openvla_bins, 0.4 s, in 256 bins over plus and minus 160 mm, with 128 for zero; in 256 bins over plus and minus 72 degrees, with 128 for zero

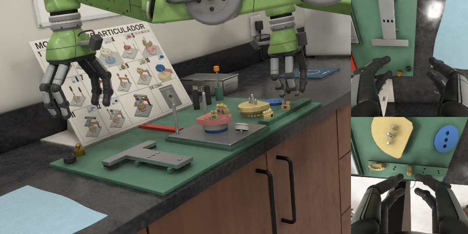R 289 -69 1147, 20 96 20, 57 -28 78, 22, tips 19 -19 146, 18 19 147, -18 19 146, -18 -18 146. L -188 -24 919, 13 96 25, -66 27 -70, 80, tips 18 48 147, 18 -48 147, -18 -48 147, -18 48 146. Base. Camera 327, -13 -96 -25

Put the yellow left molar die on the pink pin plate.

130 145 133 128 128 128 45 128 128 128 128 128 128 128 128 128 128 128 128 128 128 128 128 128 128 163 128 128 128 128 128 128 128 128 128 128 128 128 128 128 128
